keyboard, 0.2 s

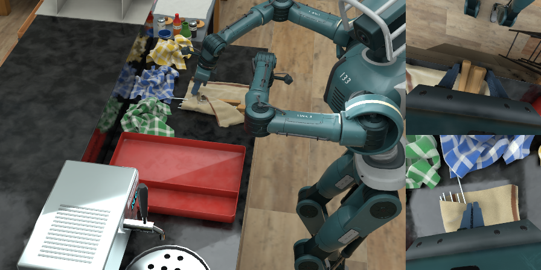R -14 1321 1699, -31 95 4, 15 0 99, 2. L 214 1341 1610, -1 100 0, -15 0 -99, 62. Base. Camera 1359, 1 67 74, 100 -1 0

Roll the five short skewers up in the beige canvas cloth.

L> r9
